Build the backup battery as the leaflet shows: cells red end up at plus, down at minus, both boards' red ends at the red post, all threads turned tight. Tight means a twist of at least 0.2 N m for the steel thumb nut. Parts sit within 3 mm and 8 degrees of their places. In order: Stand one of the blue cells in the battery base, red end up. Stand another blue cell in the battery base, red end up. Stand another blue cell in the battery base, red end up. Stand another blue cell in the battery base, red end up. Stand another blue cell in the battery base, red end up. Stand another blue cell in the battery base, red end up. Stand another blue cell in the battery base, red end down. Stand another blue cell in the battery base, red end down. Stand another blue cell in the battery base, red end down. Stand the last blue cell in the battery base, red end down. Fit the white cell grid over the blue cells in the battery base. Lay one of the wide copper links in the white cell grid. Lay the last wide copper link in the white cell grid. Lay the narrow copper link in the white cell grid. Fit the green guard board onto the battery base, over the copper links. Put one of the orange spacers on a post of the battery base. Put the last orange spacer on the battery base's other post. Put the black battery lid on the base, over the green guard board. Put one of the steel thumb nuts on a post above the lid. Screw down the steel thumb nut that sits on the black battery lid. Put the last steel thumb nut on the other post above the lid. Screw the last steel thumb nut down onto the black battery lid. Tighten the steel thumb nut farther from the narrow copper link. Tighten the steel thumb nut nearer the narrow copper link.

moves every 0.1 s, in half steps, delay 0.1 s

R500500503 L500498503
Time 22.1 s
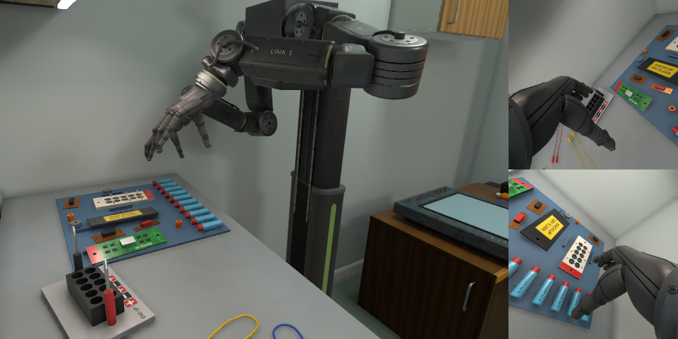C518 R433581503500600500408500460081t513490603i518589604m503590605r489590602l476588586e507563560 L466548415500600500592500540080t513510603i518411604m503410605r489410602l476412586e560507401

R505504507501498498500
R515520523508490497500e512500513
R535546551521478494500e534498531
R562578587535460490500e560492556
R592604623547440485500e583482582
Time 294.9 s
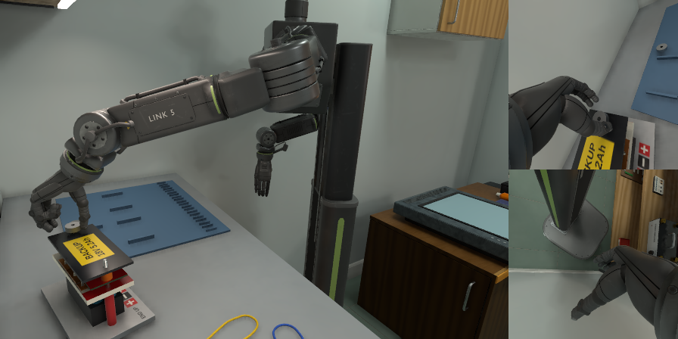C518 R515626573501580560495560420081t513490603i518589604m503590605r489590602l476588586e579548580 L419579384500600503600500499040t519490605i520437605m505437605r492466555l482467550e513512383

L550500506t497496500
L536498541t500499500
L516496564t501501500
L501496572
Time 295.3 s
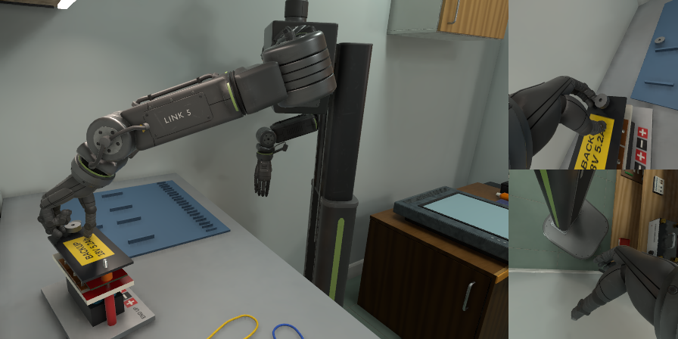C518 R515626572501580560495560420081t513490603i518589604m503590605r489590602l476588586e579548580 L426579381499600502600501499036t511484605i520434606m505437605r492466555l482467550e519509382

L474496554
L453498528e454516508
L452498491e455518509
L466500463e471510507
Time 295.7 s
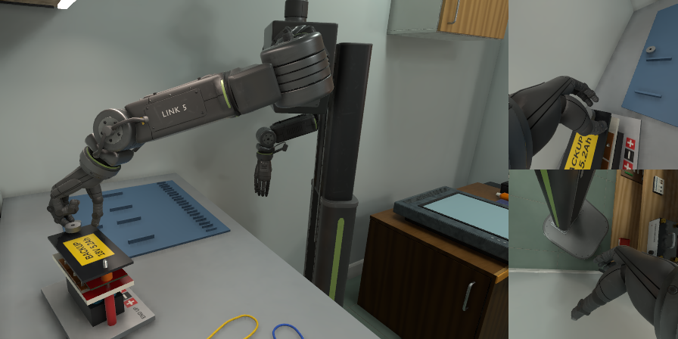C518 R515626573501580560495560420081t513490603i518589604m503590605r489590602l476588586e579548580 L424579389500600502600500499036t512485605i520437605m505436605r492466555l482467550e516510382

L485500447
L501500443
L528500452
L550500472t494493499
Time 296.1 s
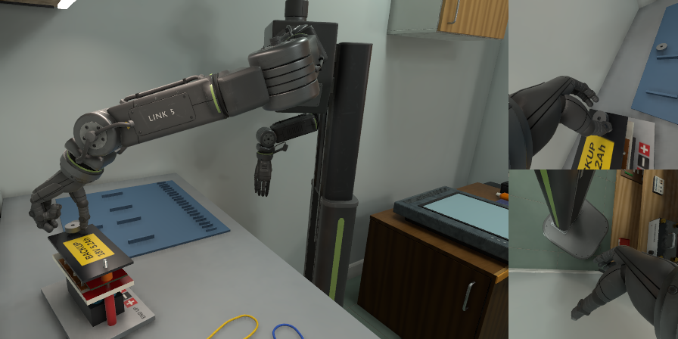C518 R515626573501580560495560420081t513490603i518589604m503590605r489590602l476588586e579548580 L419579383500600503600500499041t517491605i520437605m505437605r492466555l482467550e512511383

L550500506
L536496541t500499500
L516494564
L501496572
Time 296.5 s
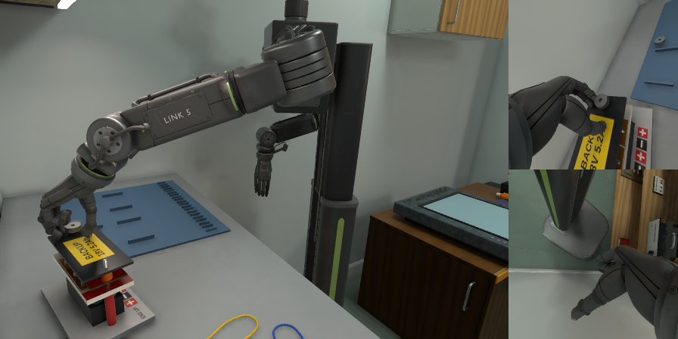C518 R515626572501580560495560420081t513490603i518589604m503590605r489590602l476588586e579548580 L426579381499600502600501499036t512484604i520434606m505437605r492466555l482467550e518509382

L476498553
L453498528
L452498491
L466500463
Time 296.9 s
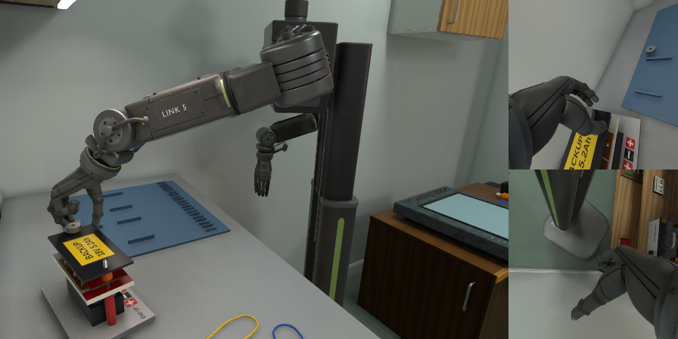C518 R515626573501580560495560420081t513490603i518589604m503590605r489590602l476588586e579548580 L423579389500600502600500499035t512485605i520437605m505436605r492466555l482467550e516510382

L485500447
L501500443
L529500454
L550500472t493493499
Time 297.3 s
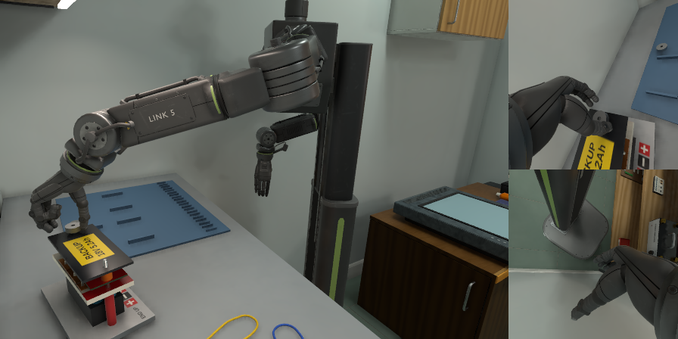C518 R515626573501580560495560420081t513490603i518589604m503590605r489590602l476588586e579548580 L419579383500600503600500499041t518491605i520437605m505437605r492466555l482467550e513512383

L550500506t497496499
L535498536t500499500
L516496543
hold
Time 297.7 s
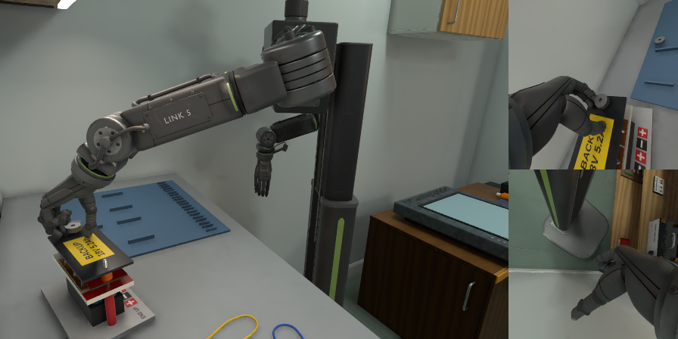C518 R515626572501580560495560420081t513490603i518589604m503590605r489590602l476588586e579548580 L425580380500600502600500499034t511484604i520436605m505437605r492466555l482467550e518509382

hold
Li500507499
Li500507499
Li499507499
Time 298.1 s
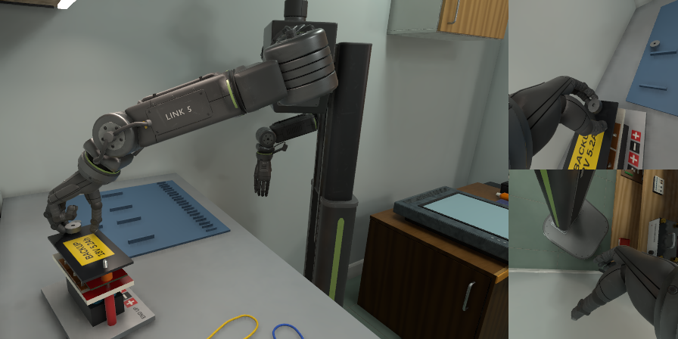C518 R515626573501580560495560420081t513490603i518589604m503590605r489590602l476588586e579548580 L426579384500600502600500499038t512485605i520433606m505434605r492466555l482467550e519508382

Li499508499m501504500
Lm501505500
L504498520i499509499
L505498541m501506499
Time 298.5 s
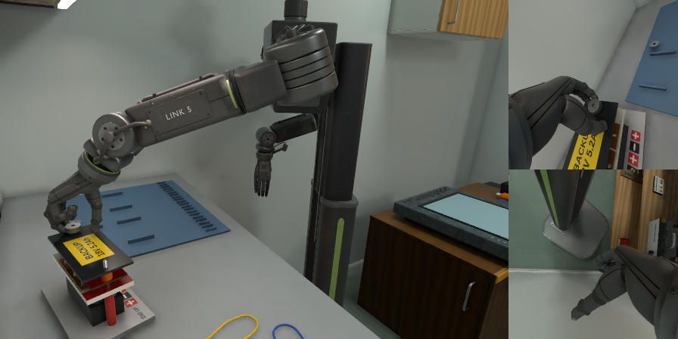C518 R515626573501580560495560420081t513490603i518589604m503590605r489590602l476588586e579548580 L426579384500600502600500499038t512485605i520434605m505434606r492466555l482467550e519508382

L486498544i499509499
L458498530m501508498
L450498500i500497500
L459500471i500494501m499500500
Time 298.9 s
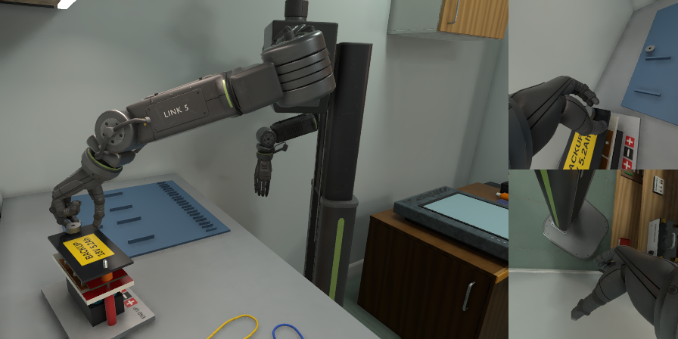C518 R515626573501580560495560420081t513490603i518589604m503590605r489590602l476588586e579548580 L424579389500600502600500499031t512485605i519443604m506438605r492466555l482467550e517510382

L479500451m499497501
L496500444
L520498449
L545500462t493493499m500499500
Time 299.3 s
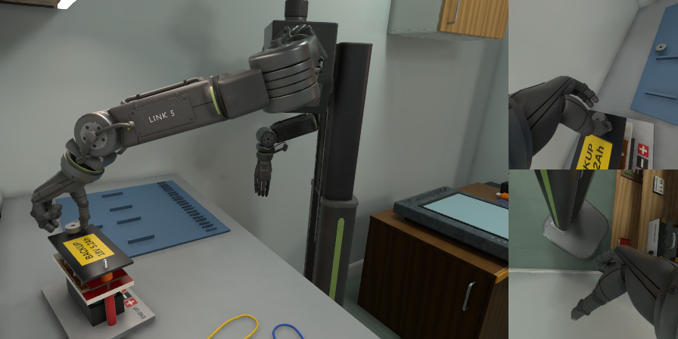C518 R515626573501580560495560420081t513490603i518589604m503590605r489590602l476588586e579548580 L419579385500600503600500499039t519489605i519437605m505438605r492466555l482467550e513512383

L551500496t496494499
L542498531t499499500
L522496558
L508496570t501501500i501500500
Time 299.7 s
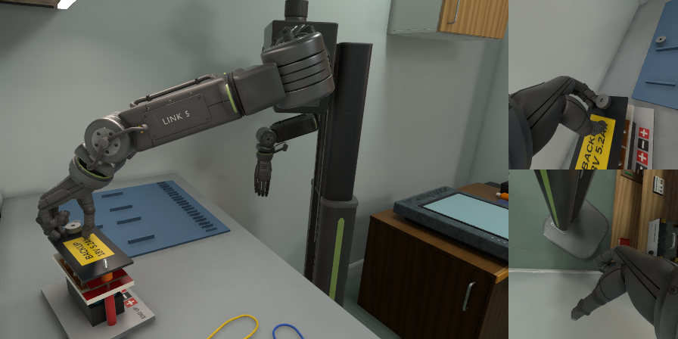C518 R515626572501580560495560420081t513490603i518589604m503590605r489590602l476588586e579548580 L425580380500600502600500499035t512484604i519436606m505437605r492466555l482467550e518509382

L483498559i501506499
L458498537i501505499e459520507
L451498502i500501500m501505499e455522509
L461498472e465512507
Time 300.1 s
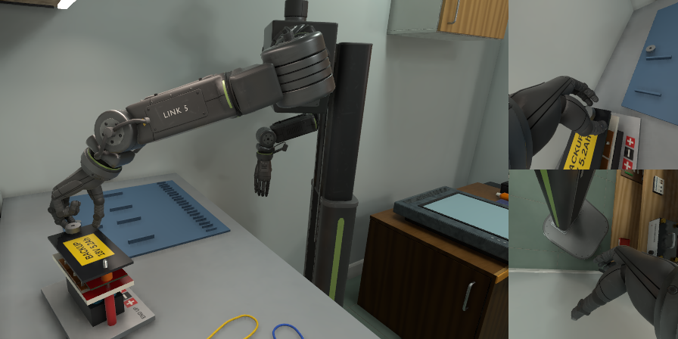C518 R515626573501580560495560420081t513490603i518589604m503590605r489590602l476588586e579548580 L424579389500600502600500499036t512485604i520437605m505436606r492466555l482467550e517510382

L481500452m500501500
L494500442m500499500
L520500449
L545500462t493494500
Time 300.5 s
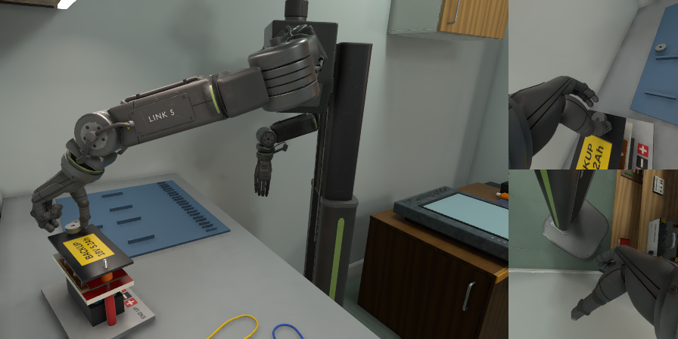C518 R515626573501580560495560420081t513490603i518589604m503590605r489590602l476588586e579548580 L419579384500600503600500499041t518490605i520437605m506437605r492466555l482467550e512512383

L552500495t496494500
L542498531t499498500
L522496558t501500500
L507496572t501501500
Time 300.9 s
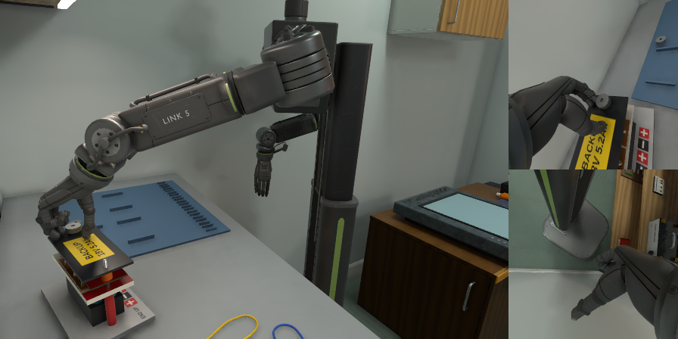C518 R515626572501580560495560420081t513490603i518589604m503590605r489590602l476588586e579548580 L426580380500600502600501499035t511484604i520436606m506436605r492466555l482467550e518509382

L483498559
L458498537i500505499m500505499
L449498501i500501500
L459500471
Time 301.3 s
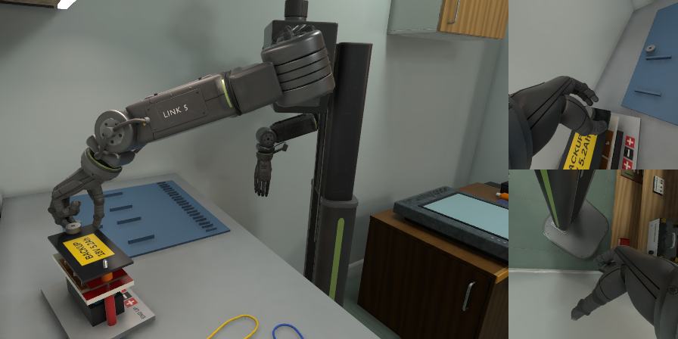C518 R515626573501580560495560420081t513490603i518589604m503590605r489590602l476588586e579548580 L424579389500600502600500499036t512485604i520437605m506435605r492466555l482467550e517510382

L479500451
L496500444m500499500
L520500449
L547500461t492493500
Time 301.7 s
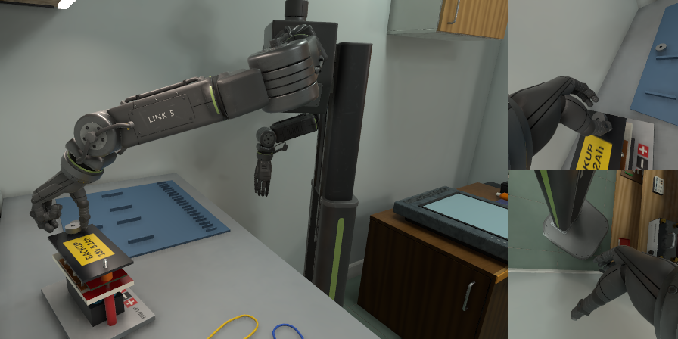C518 R515626573501580560495560420081t513490603i518589604m503590605r489590602l476588586e579548580 L419580384500600503600500499041t519491605i520437605m505437605r492466555l482467550e512512383

L552500495
L542498531t499498500
L522496558
L507496572t501501500
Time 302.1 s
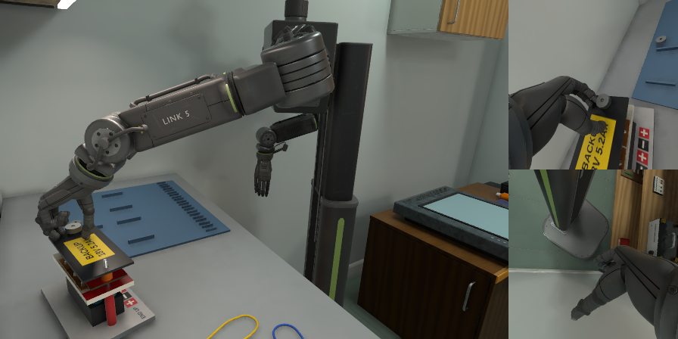C518 R515626572501580560495560420081t513490603i518589604m503590605r489590602l476588586e579548580 L425580380500600502600500499035t511484605i520436606m505436605r492466555l482467550e518509382

L483498559
L458498537i500505499m501504500
L451498502i500501500m501505500
L461500472m500502500
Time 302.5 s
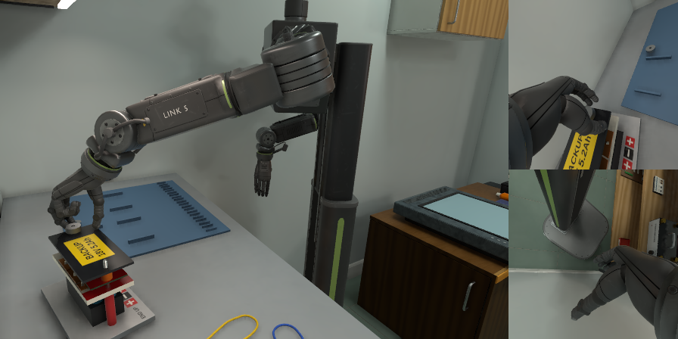C518 R515626573501580560495560420081t513490603i518589604m503590605r489590602l476588586e579548580 L424580389500600502600500499036t512485605i520437605m505435605r492466555l482467550e517510382

L479500451
L494500442
L520500449m500499500
L547500461t493493499
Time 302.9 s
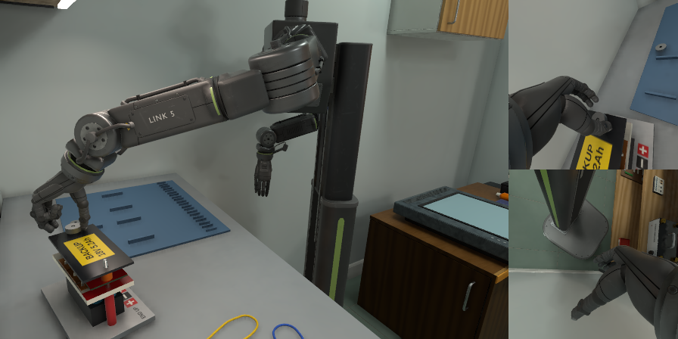C518 R515626573501580560495560420081t513490603i518589604m503590605r489590602l476588586e579548580 L419580385500600503600500499039t518489605i520437606m505437605r492466555l482467550e513512383

L552500495
L542498531t499498500
L522496558
L507496572t501501500
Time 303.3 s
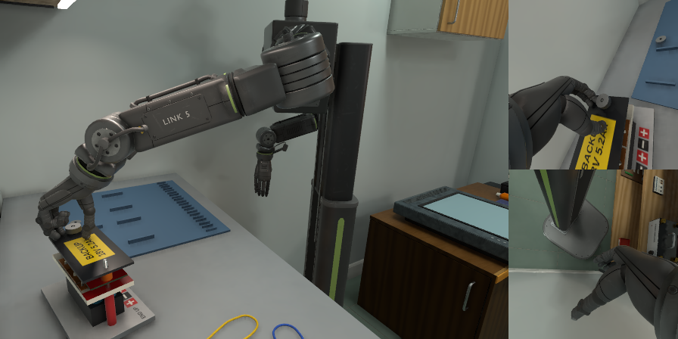C518 R515626572501580560495560420081t513490603i518589604m503590605r489590602l476588586e579548580 L425580379500600502600500499035t512484604i520437606m505436605r492466555l482467550e518509382

L483498559i501506499
L458498537i500505499m501504499
L451498502i500501500m501505499e458520509
L461500472e465512507
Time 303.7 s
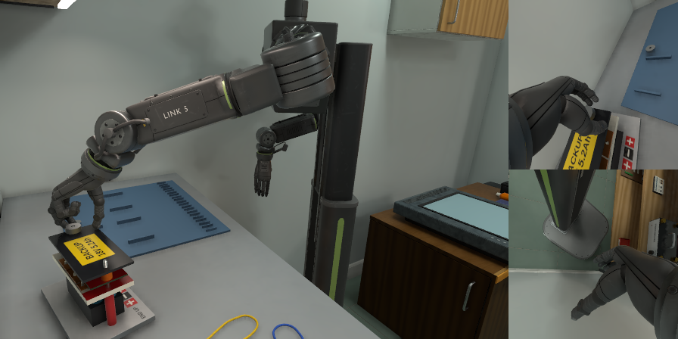C518 R515626573501580560495560420081t513490603i518589604m503590605r489590602l476588586e579548580 L424580389500600502600500499036t513485604i520437605m505435605r492466555l482467550e517510382

L479500451i500499500m500501500
L494500442
L520498449m500499500
L545500462t492494499
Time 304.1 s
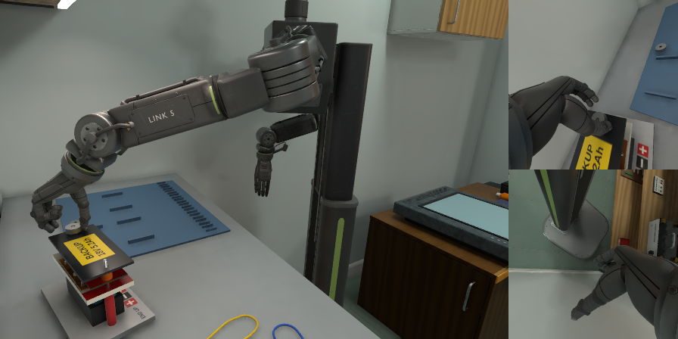C518 R515626573501580560495560420081t513490603i518589604m503590605r489590602l476588586e579548580 L419580384500600503600500499041t519490605i520437605m506437605r492466555l482467550e512512383

L552500495t495494499
L542498531500500500500t499498500
L522496558
L507496572
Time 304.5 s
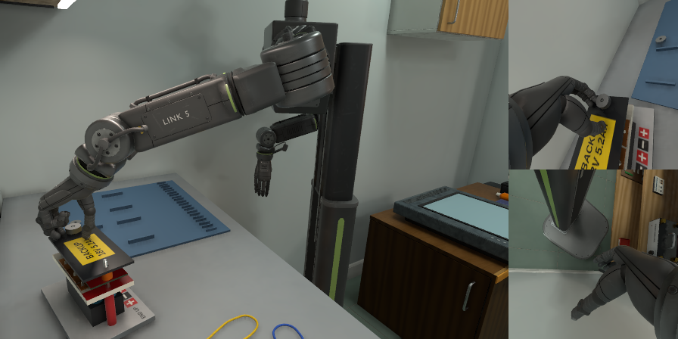C518 R515626572501580560495560420081t513490603i518589604m503590605r489590602l476588586e579548580 L426580380500600502600500499035t511484604i520436605m506436605r492466555l482467550e518509382

L494498563t501501500i501506500
L481498544i500505500m500504500
L478496505i500501500m500505500
L482496469m500502500
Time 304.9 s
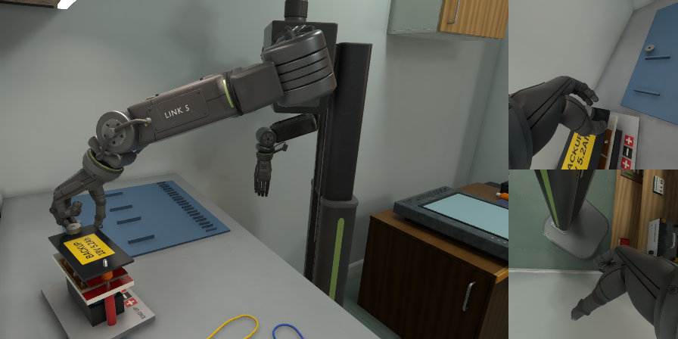C518 R515626573501580560495560420081t513490603i518589604m503590605r489590602l476588586e579548580 L425580390500600502600500499036t512485604i520437605m506435605r492466555l482467550e518509382

L490498460
L496498470
Lm500499500
hold
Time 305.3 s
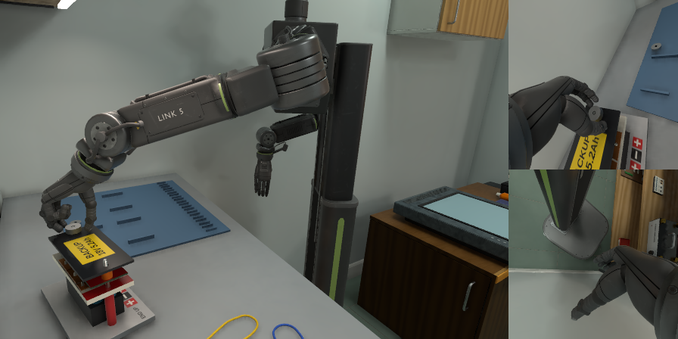C518 R515626572501580560495560420081t513490603i518589604m503590605r489590602l476588586e579548580 L423580385500600503600500499035t512485604i520437605m506437605r492466555l482467550e516510382

hold
hold
L494480513
L487464528500498500500
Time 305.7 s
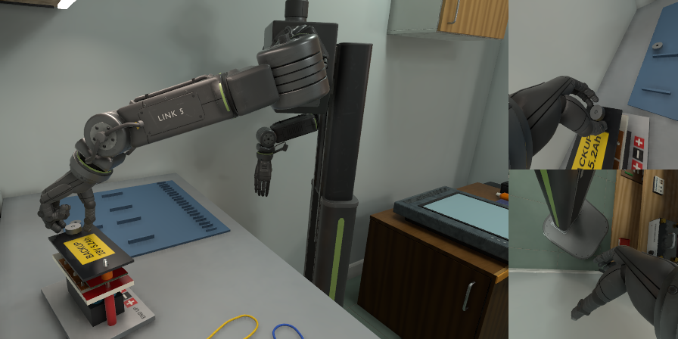C518 R515626573501580560495560420081t513490603i518589604m503590605r489590602l476588586e579548580 L423579384500600503600500499036t512485604i520437605m506436605r492466555l482467550e516510382

L469460561500496500500
L456470589497494500500
L443486609497492500500
L438496618497490500500
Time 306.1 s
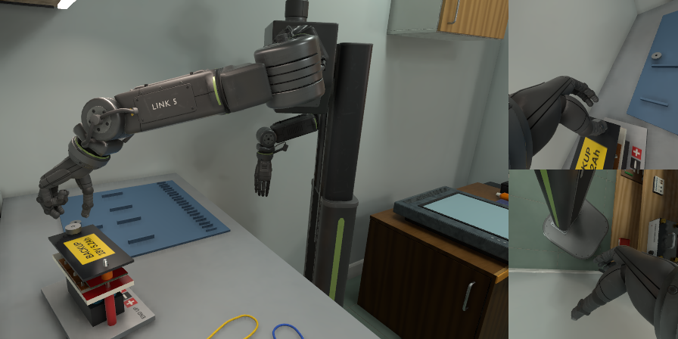C518 R515626573501580560495560420081t513490603i518589604m503590605r489590602l476588586e579548580 L419575391500600502600500501036t512485604i520437605m506436605r492466555l482467550e513511383

L437508620500490500500e420536529
L438520618500490500500e413538536
L440532617499490502500
L441544615497492500500
